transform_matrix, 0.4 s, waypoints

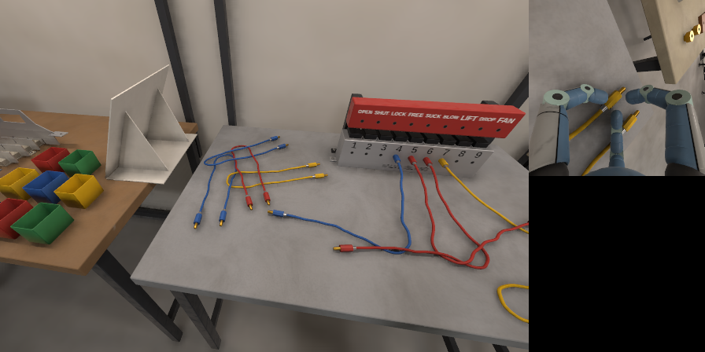R 353 -494 878, 5 -63 -77, -84 -45 31, 28, tips 0 -22 133, 19 11 133, -20 11 133. Base. Camera 92 222 1318, 75 11 -66, 14 -99 0
matrix: 0.543 -0.838 0.049 0.353 -0.634 -0.448 -0.630 -0.494 0.551 0.311 -0.775 0.878; gripper: 0.028; thumb: 0.000 -0.022 0.133; index: 0.019 0.011 0.133; middle: -0.020 0.011 0.133
base: 0.000 0.000 0.000

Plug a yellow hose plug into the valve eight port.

matrix: 0.544 -0.838 0.049 0.352 -0.634 -0.448 -0.630 -0.496 0.550 0.312 -0.775 0.867
